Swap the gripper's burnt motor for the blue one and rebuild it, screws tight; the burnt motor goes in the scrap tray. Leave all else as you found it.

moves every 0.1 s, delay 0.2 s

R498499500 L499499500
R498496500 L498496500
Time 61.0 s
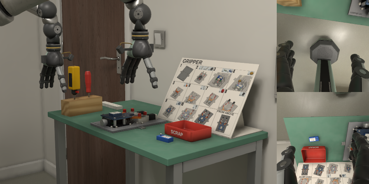C509 R503549601500600500435500576126t500425645i523574647m500574647r477574647e466459539 L416562660501600500565500424126t500576645i523426647m500426647r477426647e355463693

R499489500e500492504 L498490500e501492500
R499481500e500483504 L498481500e501483500
R498476500e500479504 L499476499e501479499
R497475499e500480503 L498476499e501479499
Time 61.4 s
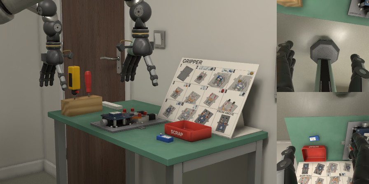C509 R503546601500600500435500576126t500425645i523574647m500574647r477574647e466458539 L416559661501600500565500424126t500576645i523426647m500426647r477426647e354461693

R498477500e500480503 L499478500e501480500
R499484500e501482504 L499484500e503483500
hold
hold
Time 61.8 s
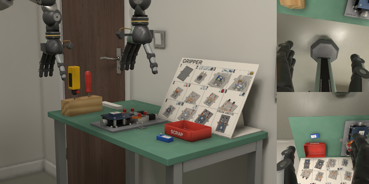C509 R503536601500600500435500576126t500425645i523574647m500574647r477574647e466448539 L416549660501600500565500424126t500576645i523426647m500426647r477426647e354452693

hold
hold
hold
B501500500
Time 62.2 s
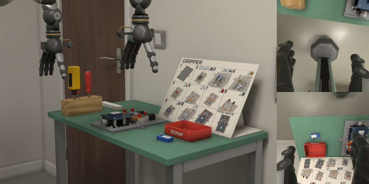C509 R503536601500600500435500576126t500425645i523574647m500574647r477574647e466446539 L416549660501600500565500424126t500576645i523426647m500426647r477426647e355450693

B506498500
B516496500
B527494499
B536491499
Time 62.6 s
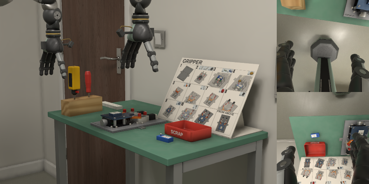C509 R504535601500600500435500576126t500425645i523574647m500574647r477574647e467446539 L416548660501600500565500424126t500576645i523426647m500426647r477426647e356449694

B542489499
B546489499
B547489499
B544489499
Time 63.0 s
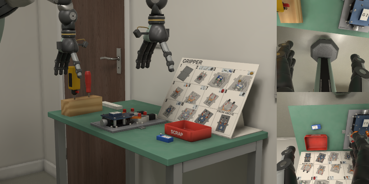C509 R518536608500600500435500576126t500425645i523574647m500574647r477574647e480446546 L430549667501600500565500424126t500576645i523426647m500426647r477426647e369450700

B539490499
R496497498 B533492499
B525494499
B514497500
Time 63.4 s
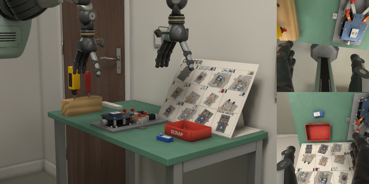C509 R537536617500600500436500577126t500425645i523574647m500574647r477574647e498446554 L450549677500600500565500424126t500576645i523426647m500426647r477426647e387449709

hold
hold
hold
hold
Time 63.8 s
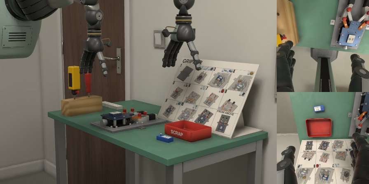C509 R542536619500600500436500577126t500425645i523574647m500574647r477574647e504446556 L455549679500600500565500424126t500576645i523426647m500426647r477426647e394449712

hold
hold
hold
hold
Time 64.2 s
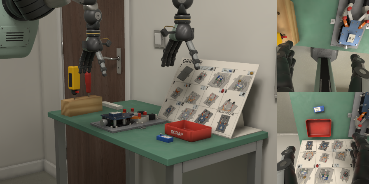C509 R542536619500600500436500577126t500425645i523574647m500574647r477574647e504446557 L455549679501600500565500424126t500576645i523426647m500426647r477426647e394449712

hold
hold
Ri500501499r500501499
Ri500508497r500508497
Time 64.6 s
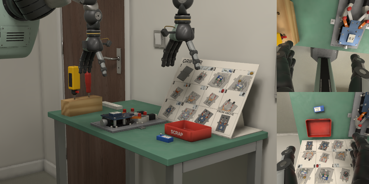C509 R542535619500600500436500577126t500425645i523574647m500574647r477574647e504446557 L454549679501600500565500424126t500576645i523426647m500426647r477426647e394449712

Ri500517492r500517492
Ri500523486r500523486
Ri500518488r500518488
Ri500512491r500512491
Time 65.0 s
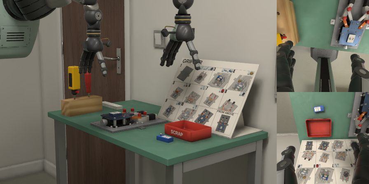C509 R542536619500600500436500577126t500425645i523586642m500574647r477586642e504446557 L455549679501600500565500424126t500576645i523426647m500426647r477426647e394449712

Ri500507494r500507494
hold
hold
R495500502502497502500 L497498502500495500500t500497500i500503500m500503500r500503500
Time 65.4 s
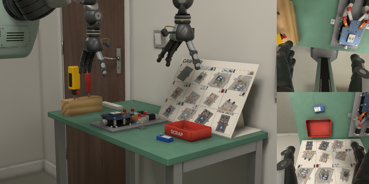C509 R542536619500600500436500577126t500424645i523601630m500574647r477601630e504446557 L455549679501600500565500424126t500576645i523426647m500426647r477426647e394449712

R490501504506493504500 L495496503500489500500t500494500i500506500m500506500r500506500
R484503508511487506500 L493493506500481500500t500491500i500509500m500509500r500509500
R479504511515483508500 L492491508500474500500t500490500i500510500m500510500r500510500e491494503
R475505512518481508500 L491490510500470500500t500490500i500510500m500510500r500510500e489489502
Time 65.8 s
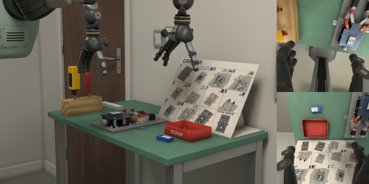C509 R540536620497600504432495573126t500424645i523602629m500574647r477602629e505447555 L454548680500600500571500429125t500572645i523430647m500430647r477430647e393450713

R475505512519480507500e506525474 L491490510500469500500t500492500i500510500m500510500r500510500e489493503
R475506513520480507500e505527476 L490490510500469500500t500494500i500511500m500511500r500511500
R476507514521481506500 L490491510500470500500t500494500i500511500m500511500r500511500e490495503
R475506514523482504500 L491491511500470500500t500493500i500511500m500511500r500511500e489490501
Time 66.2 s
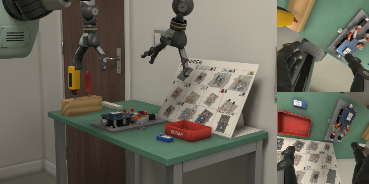C509 R529539627479594528415468543126t500424645i523603629m500574647r477603629e506454543 L450544684501600500596499471098t500560646i523444647m500444647r477444647e388446715

R474506513524482503500 L490491511500469500500t500492499i500511500m500511500r500511500e490494502
R475506513524483502500 L490491509500469500500t500492499i500511500m500511500r500511500
R474507514525484502500 L490492510500469500500t500491500i500505500m500505500r500505500e490496503
R474507514525486501500 L490493511500469501500t500490500i500505500m500505500r500505500e490491500
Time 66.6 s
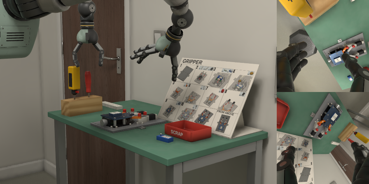C509 R518542633463579549411455505126t500424645i523603629m500574647r477603629e507464533 L446540689501600500599499517077t500553645i523457647m500457647r477457647e382444716

R475507514526487499500 L490493511500469501500t500490500e490495501
R475507514527488498500 L490493511500469500500t500499500i500501500m500501500r500501500e489501504
R474508514528489498500 L489493511500469500500t500494499i500505499m500505499r500505499e489501505
R474508514528491498500 L489494512500470500500t500499500i500501500m500501500r500501500e490493500
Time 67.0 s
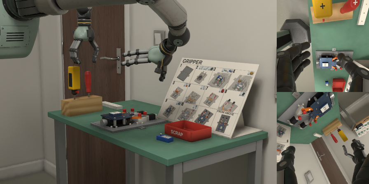C509 R507545640450557565414460469126t500424645i523603629m500574647r477603629e506474527 L443537693500600500580500560062t500543645i523463647m500463647r477463647e377441717

R474508514528493497500 L489495512500470500500t500495500e490493500
R474508514528494497500 L489495511501469500500t500493500i500502500m500502500r500502500
R476507513527495497500 L489496511500469500500t500486498i500506499m500506499r500506499
R482506510520497497500 L489497512500469500500t500499500i500499500m500499500r500499500
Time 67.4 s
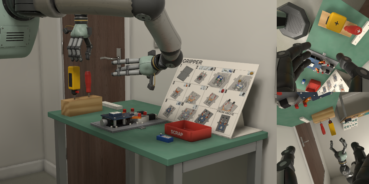C509 R496548646442530576418482445126t500424645i523603629m500574647r477603629e506485526 L438535698501600500545500589057t500540645i523465647m500465647r477465647e371440718

R487504507513499498500 L489497512500469500500e490498501
R493501503507500499500 L489497512500469501500e491492498
L489496511500469501500e491497500
R499499499 L489497511500469500500e490503503
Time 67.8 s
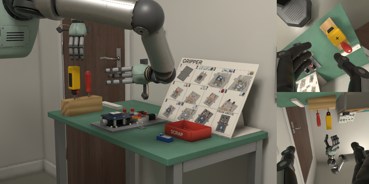C509 R490550650440512579421499439126t500424645i523603629m500574647r477603629e506495529 L435534703501600500505500600051t500535645i523466647m500466647r477466647e365440720

L489498512500470500500
L489499513501470500500
L489499511501471500500
L491499508500478500500
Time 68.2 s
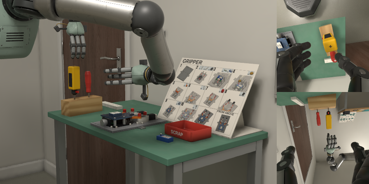C509 R490550650440511579420501439126t500424645i523603629m500574647r477603629e506496529 L430533709500600500454500589055t500537645i523464647m500464647r477464647e360441721

L494499505500486500500e497497499
L497499502500493500500e501494497
L499499500
hold
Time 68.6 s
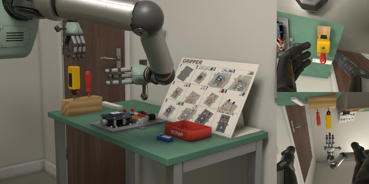C509 R489550650440511579420500439126t500424645i523603629m500574647r477603629e506496529 L427532712500600500430500572055t500537645i523464647m500464647r477464647e356442723

hold
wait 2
R498498499 L498499499
hold
L498499499
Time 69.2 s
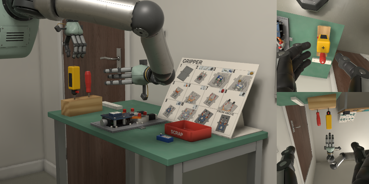C509 R490550650440511579420500439126t500424645i523603629m500574647r477603629e506496529 L427533712500600500430500571055t500537645i523464647m500464647r477464647e356441722

R498499500
hold
R499499500
L499502500
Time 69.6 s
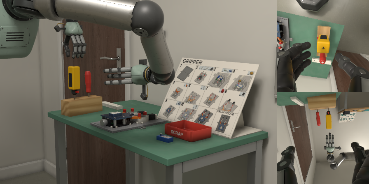C509 R489549650440511579420500439126t500424645i523603629m500574647r477603629e506496529 L426532712500600500430500572055t500537645i523464647m500464647r477464647e355441722

L500508501
L501517501501500501500
L501527502
L501533502501499500500
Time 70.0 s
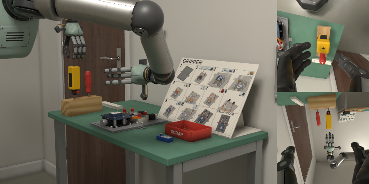C509 R489549650440511579420500439126t500424645i523603629m500574647r477603629e506496529 L427534712500600500430500571055t500537645i523464647m500464647r477464647e356442723

L500535501e510515505
L499535500
L498534500
L498530499
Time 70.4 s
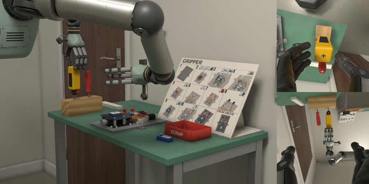C509 R489550650440511579420500439126t500424645i523603629m500574647r477603629e506496529 L427548713499600501429498571055t500537645i523464647m500464647r477464647e361448725

L499521500
L499511500
hold
hold
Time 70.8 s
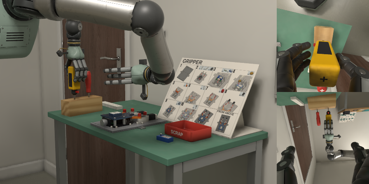C509 R489549650440511579420500439126t500424645i523603629m500574647r477603629e506496529 L427561713499600501429498571055t500537645i523464647m500464647r477464647e364455726

L499499499
Lt500496500i500504500m500504500r500504500
Lt500495500i500505500m500505500r500505500
Lt500495500i500505500m500505500r500505500
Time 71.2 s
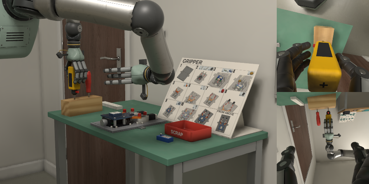C509 R489549650440511579420500439126t500424645i523603629m500574647r477603629e506496529 L427562713499600501429499571055t500537645i523464647m500464647r477464647e364455727

Lt500495500i500505500m500505500r500505500
Lt500495500i500505500m500505500r500505500
Lt500495500i500505500m500505500r500505500
Lt500494500i500505500m500505500r500505500
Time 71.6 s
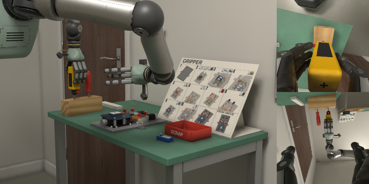C509 R489549650440511579420500439126t500424645i523603629m500574647r477603629e506496529 L427562713499600501429499571044t500532645i523470647m500470647r477470647e364455727

Lt500499500i500505500m500501500r500505500
Li500501500r500505500
Lr500505500
Lt500494498i500503499m500503499r500502499
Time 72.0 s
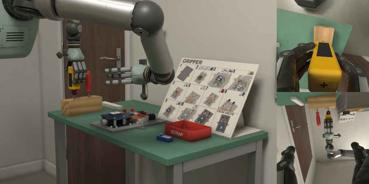C509 R489549650440511579420500439126t500424645i523603629m500574647r477603629e506496529 L427562713499600501429499571040t500530646i523474647m500473647r477476647e364455727

Lt500483495i500509498m500509498r500507498
Lt500477493i500512497m500511497r500509497
Lm500511497r500510497
Lt500479493i500512497m500512497r500511497
hold
Lt500478492i500513496
Lm500513496r500511496
Lt500477492
L499495500i500514496m500514496r500512496
L499489500t500476491
L499478499t500474490i500515496m500515496r500513496
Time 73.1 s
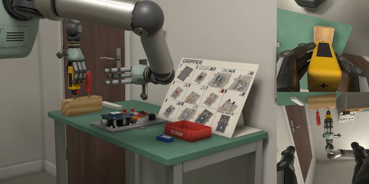C509 R489549650440511579420500439126t500424645i523603629m500574647r477603629e506496529 L427562713499600501429499571036t500528645i523475647m500474646r477478646e364455727

L499467499t500472489i500516495m500516495r500514495e495482495
L500458499e494477493
L501454498e494478492
L506463492500507500500e503482491
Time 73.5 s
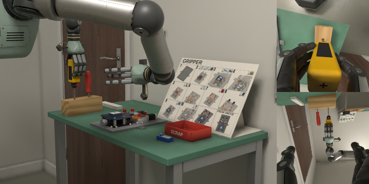C509 R489549650440511579420500439126t500424645i523603629m500574647r477603629e506496529 L427551713499600501429499571036t500528645i523475647m500474646r477478646e361451726

L516479482500519500500e519486490
L524491473500527500500e531489488
L528496469499530501500e536491486
L528497468499531501500e536493485
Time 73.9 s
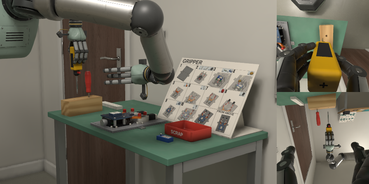C509 R489549650440511579420500439126t500424645i523603629m500574647r477603629e506496529 L431539710500600501439499580036t500528645i523475647m500474646r477478646e362443722

L527497468500531500500e535493483
L527497468500531499500e534493481
L527497469499530499500e534494479
L527497470499530500500
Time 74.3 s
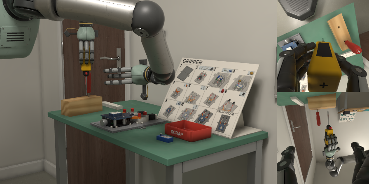C509 R489550650440511579420500439126t500424645i523603629m500574647r477603629e506496529 L446538694499600501488499599036t500528645i523475647m500474646r477478646e377439716

L528497469500531500500
L527497469500530500500
L527496468499530499500
L526496470499530499500
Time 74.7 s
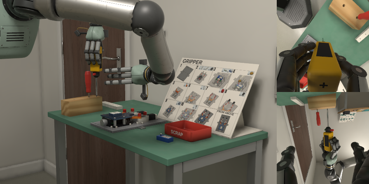C509 R489550650440511579420500439126t500424645i523603629m500574647r477603629e506496529 L458537681499600501534499594036t500528645i523475647m500474646r477478646e392436706

L526497470499530500500e527496468
L522498475500525500500
L515497483500517499500
L507497491500510499500
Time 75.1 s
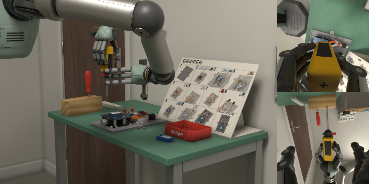C509 R489550650440511579420500439126t500424645i523603629m500574647r477603629e506496529 L471537668499600500571500570036t500528645i523475647m500474646r477478646e404435694

L501498497
hold
hold
hold
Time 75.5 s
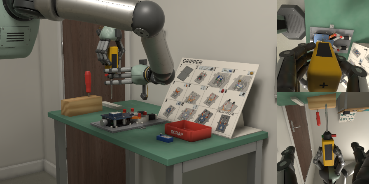C509 R489549650440511579420500439126t500424645i523603629m500574647r477603629e506496529 L474536664500600501579499561036t500528645i523475647m500474646r477478646e408434688

R496500505
R491500513
R484501525500501501500
R479502533
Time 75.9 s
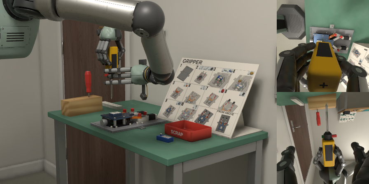C509 R488550651440511579421500439126t500424645i523603629m500574647r477603629e506496530 L474536664500600501579499561036t500528645i523475647m500474646r477478646e408434689

R482502532
R488501526e503506524
R497500517e502503517 L499498499
R504499510e501503512
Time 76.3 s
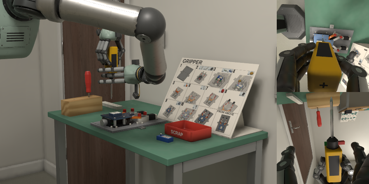C509 R482551664440510579420500440126t500424645i523603629m500574647r477603629e507500539 L474536665500600501579499561036t500528645i523475647m500474646r477478646e408434689

R508500507e501502510
R507500506
R504499505
Rm500495502
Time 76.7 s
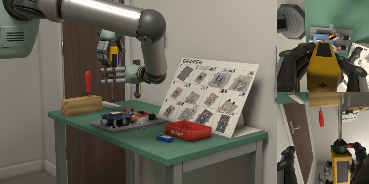C509 R484551669440510579420499440126t500424645i523603629m500578645r477603629e508501545 L475536664500600501579499561036t500528645i523475647m500474646r477478646e408434688

hold
Rm500496502
R498499499m500495502 L498499499
R494499496 L498504499
R491498491m500495502 L499510499
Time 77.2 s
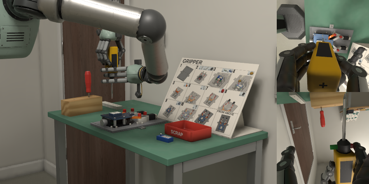C509 R484551670440510580420500440126t500424645i523603629m500576646r477603629e508501546 L474536664500600501579499561036t500528645i523475647m500474646r477478646e408434688

R495498478 L500519500500500501500
R504499465m500499500 L500524500
R519499454m500502499 L499521499
R528499451500499499500 L499513499
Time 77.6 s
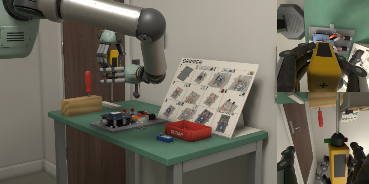C509 R483551665441510580420500440126t500424645i523603629m500572648r477603629e508500541 L475541664500600501579500561036t500528645i523475647m500474646r477478646e410437688

R526500458499498494500 L499505500
R519501468499497488500t500502500m500499500
R511502477499496480500t500505500m500495500e501474493
R505503484498495474500t500508500m500492500e501469494
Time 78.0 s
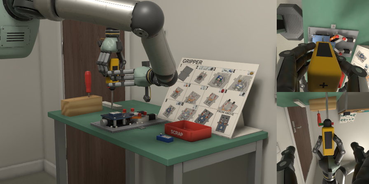C509 R493551645440513579420502440126t500424645i523603629m500573647r477603629e505495527 L475549664499600501579500561036t500528645i523475647m500474646r477478646e412442689

R502503485498493471500t500510500m500490500e499474493
R500505483497491470500t500510500m500490500e499479492
R500506482496489470500t500509499m500490499e498485493 L498498499
R499506484496487471500t500507499m500490499
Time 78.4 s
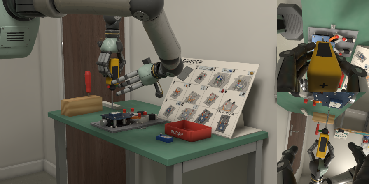C509 R497553637443535575430528434114t500433645i523603629m500564647r477603629e505483522 L475549664499600501579500561036t500528645i523475647m500474646r477478646e412442689

R498506485495486472500t500506500m500489500e500487501
R498505486495485473500t500506500m500489500e500489504
R499505486494483474500t500507500m500489500e503488506
R499505486493482475500t500509500m500489500
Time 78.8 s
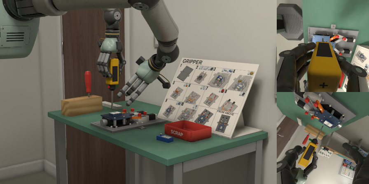C509 R498557629452561563461549422092t500442645i523603629m500551646r477603629e503477519 L475549664499600501579500561036t500528645i523475647m500474646r477478646e412442689

R498506486492481476500t500509500m500489500
R498506487492480477500t500509500m500488500e506490514
R498506487491479479500t500509500m500488500e507492517
R498507486490479480500t500509500m500495500e506488523
